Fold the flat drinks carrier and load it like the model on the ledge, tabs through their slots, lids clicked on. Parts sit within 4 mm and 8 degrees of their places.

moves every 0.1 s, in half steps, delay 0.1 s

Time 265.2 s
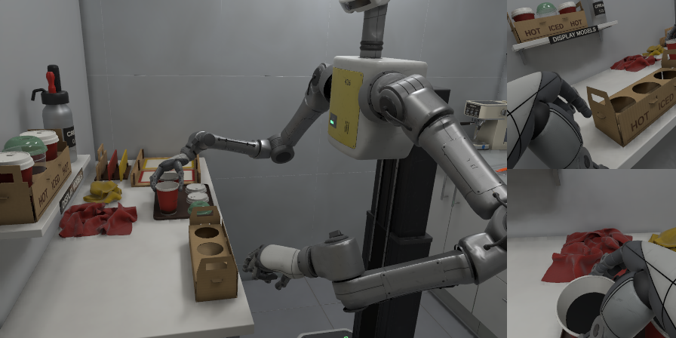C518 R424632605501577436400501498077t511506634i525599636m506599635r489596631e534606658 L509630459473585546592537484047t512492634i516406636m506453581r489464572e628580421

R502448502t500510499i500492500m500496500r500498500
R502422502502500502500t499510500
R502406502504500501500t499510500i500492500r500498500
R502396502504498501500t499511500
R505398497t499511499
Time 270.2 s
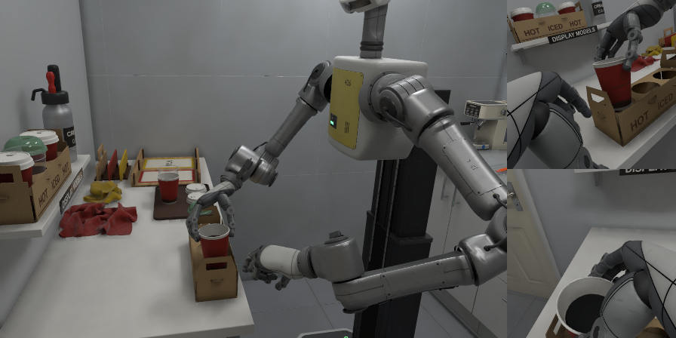C518 R478619487516577438402504480072t512508634i525595635m506596635r489592631e513606607 L509630458474585546591537484047t512492634i516406636m506453581r489464572e628580421

R504554503t494512499e517512505
R502542502t494512499i500493500e514510502
R502528502t494512499e510506500
R501514504t494512499e506504501
R501504504t494512499e502500498
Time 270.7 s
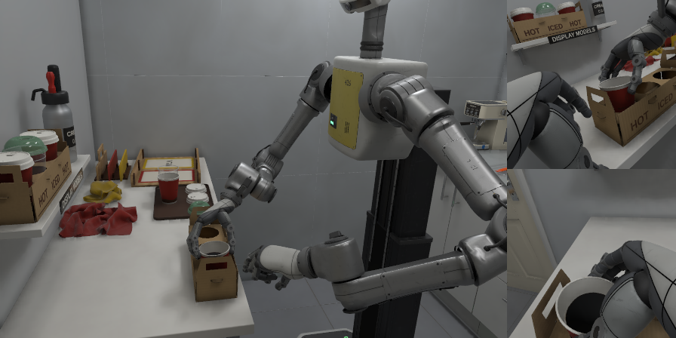C518 R478631487516577438402505480072t512508634i525595635m506596635r489592631e517610608 L509630458474585546591537484047t512492634i516406636m506453581r489464572e628580421

Rt494512499e498500498
Rt494512499
Rt494512499
R502498502t495511499r500499500
R502496502t498505500i500497500m500499500
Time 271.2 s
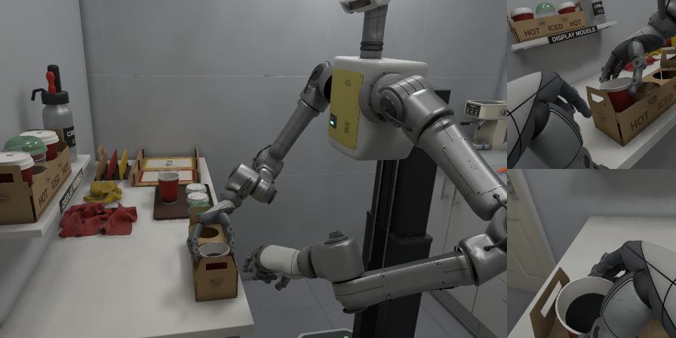C518 R478632487516577438402505480072t512508634i525595635m506596635r489592631e518610608 L509630458474585546591537484047t512492634i516406636m506453581r489464572e628580421

Rt500499500i500501500m500501500r500501500
hold
R502496502i500501500m500501500
R502496502t500499500i500501500m500501500r500501500
R502494502t500499500i500502500m500502500r500503500
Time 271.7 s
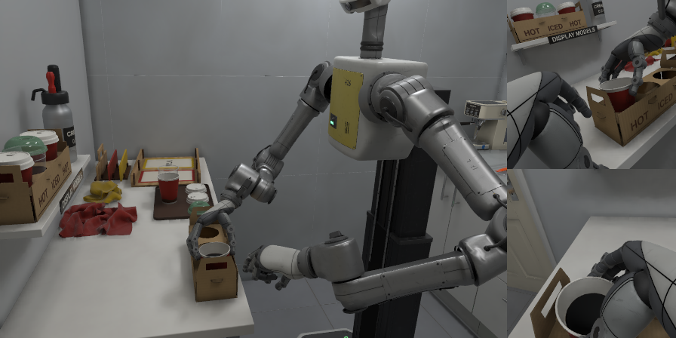C518 R478632487516577438402505480076t511505633i526597635m507597635r489593631e518610608 L509630458474585546591537484047t512492634i516406636m506453581r489464572e628580421

R500478510t499495500i500505500m500506500r500507500
R497456520t499491500i499509500m500508500r500511500
R493432529t498489500i499511500m500510500r500512500e471480517
R489414539500502500500t499491500i500510500m500510500r500511500e462474522
R482416556500504500500t499494500r499509500e464474534
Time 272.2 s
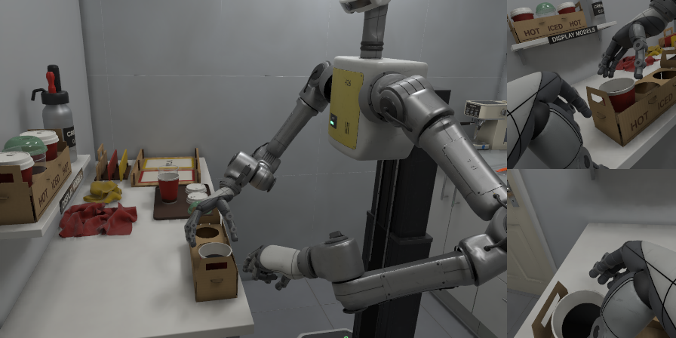C518 R477621491516577438402504481099t509494634i525609635m507608636r489606632e515608610 L509630458474585546591537484047t512492634i516406636m506453581r489464572e628580421

R476426571500506500500i500502500e472476548
R471450588500506500500e485482564
R467474602500508500500e499488579
R466492608500510502500e509492589
R466496608500510502500
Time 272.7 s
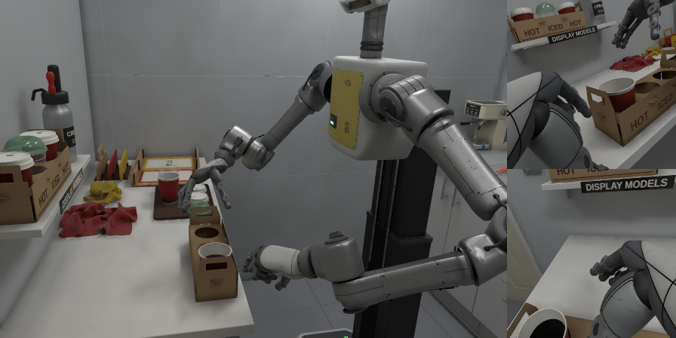C518 R469608512511577437401504487104t509490633i525611635m507613635r488613632e510603625 L509630459474585546591537484047t512492634i516406636m506453581r489464572e628580421

R466498608500510500500
R466498608500510500500
R466500606500510502500e522478587
R466500606502510502500e522472585
R466498608502510500500e527470582
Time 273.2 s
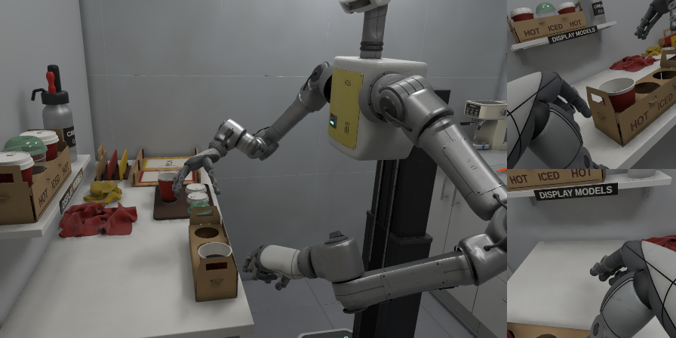C518 R461608537505577436400503495104t509490633i525611635m507613635r488613632e516600649 L510630458474585546591537484047t512492634i516406636m506453581r489464572e628581421

R466498608500510500500e531468578
R466500608500512502500e532468576 L502498502
R466500608500512502500
R466498608500510500500
R464498607500510500500
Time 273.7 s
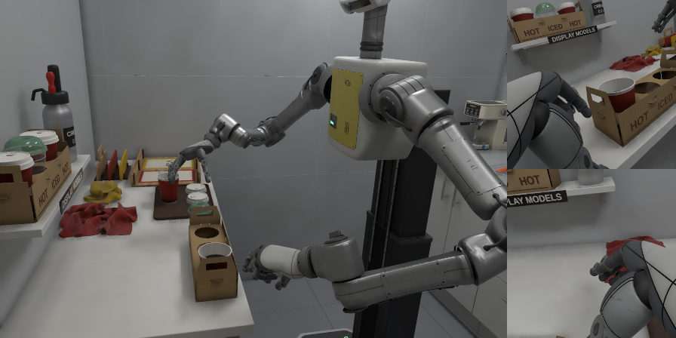C518 R450608568498577436400502506104t509490633i525611635m507613635r488613632e524591669 L509630459474585546591537484047t512492634i516406636m506453581r489464572e628581421

R466498608500512502500
R466498606502512502500
R466500606502510502500e528452551
R466500606500510502500
R466502606500510500500
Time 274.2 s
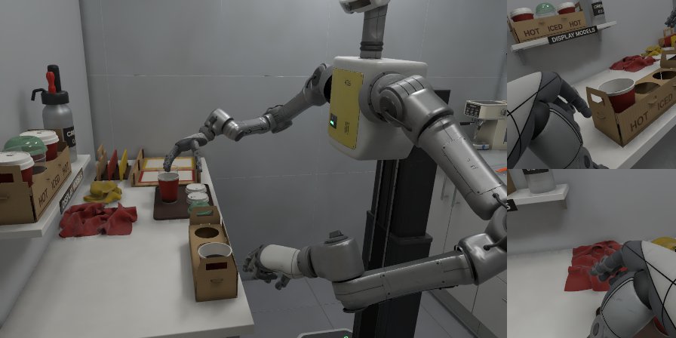C518 R440608596492577437401501515104t509490633i525611635m507613635r488613632e533580685 L509630459474585546591537484047t512492634i516406636m506453581r489464572e628581421

R466504606500510500500
R466508604500510502500
R466512604502510502500
R466514604502508502500e508458522
R466514604500508500500
